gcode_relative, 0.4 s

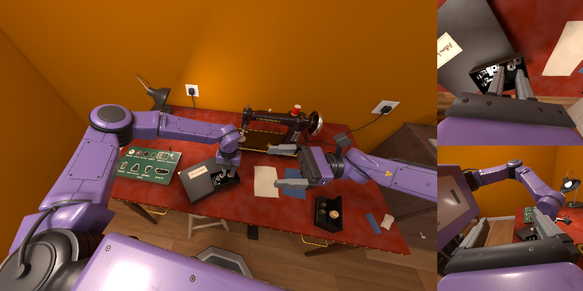R 382 -72 332, -21 97 -7, 98 22 1, 94. L 468 63 83, -11 -10 -99, 6 -99 9, 27. Base. Camera 124 20 695, 61 16 -78, 26 -97 0

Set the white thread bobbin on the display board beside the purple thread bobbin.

T2 G91 G1 X-1.0 Y-1.6 Z-10.1
